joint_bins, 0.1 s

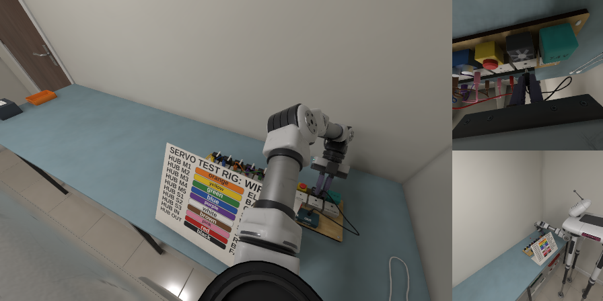R joints -11 104 136 63 26 99 -32, 707 -120 78, -73 0 -68, 3 -100 -3, 10. Torso joints 670. Base. Camera 242 36 644, 63 31 -71, 44 -90 0

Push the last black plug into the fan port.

126 125 123 127 133 129 125 1 128 128 128 128
